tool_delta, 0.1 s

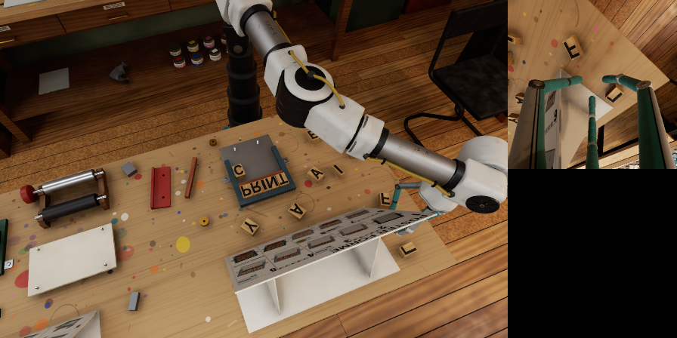R 366 777 336, -17 98 3, 46 11 -88, 46, tips 0 -30 199, 26 15 199, -25 14 199. Base. Camera 839, -2 84 54, 100 3 0

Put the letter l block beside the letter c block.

R497518500494498504513t500494500i505503500m495503500 B500500500
